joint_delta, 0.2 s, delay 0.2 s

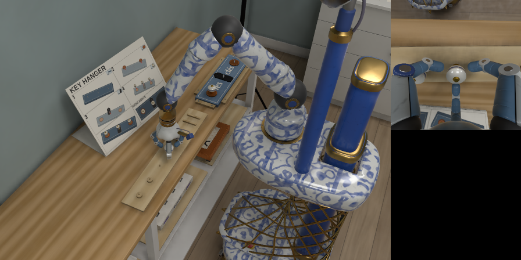R joints -26 37 5 113 -6 29 -27, 430 210 26, 1 0 -100, 48 88 1, 49, tips 0 -33 134, 28 16 134, -28 16 134. Torso joints 534. Base. Camera -153 1157 1265, 31 -63 -71, -89 -45 1

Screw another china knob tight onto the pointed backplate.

R500500500500500500500478t500511498i490494498m510494498
